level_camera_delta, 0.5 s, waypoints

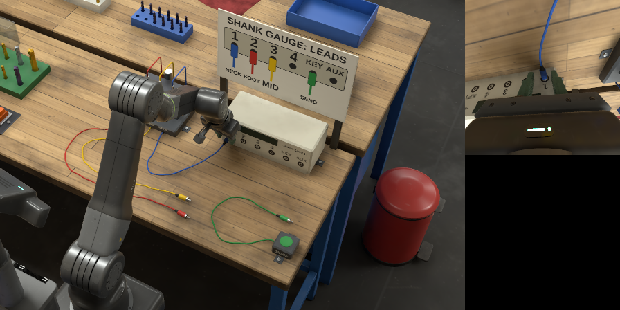R 22 1570 1407, 19 94 28, -83 0 56, 35. Base. Camera 1629, 2 76 65, 100 -3 0

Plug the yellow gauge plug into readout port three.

R471468452500543500500 B500500500
